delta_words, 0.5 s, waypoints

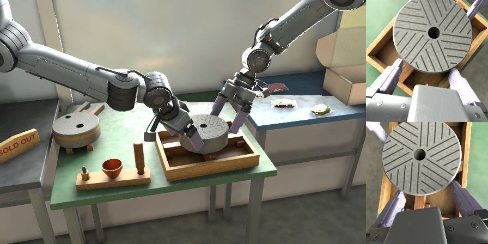R 115 538 911, -44 86 -25, -49 0 87, 94. L -3 535 824, 33 88 35, 69 2 -72, 94. Base. Camera 1346, -1 51 86, 100 2 0

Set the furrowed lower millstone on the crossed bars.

R left 1 down 1 near 3 tipleft 1 L up 1 away 1 tipright 1 B500500500
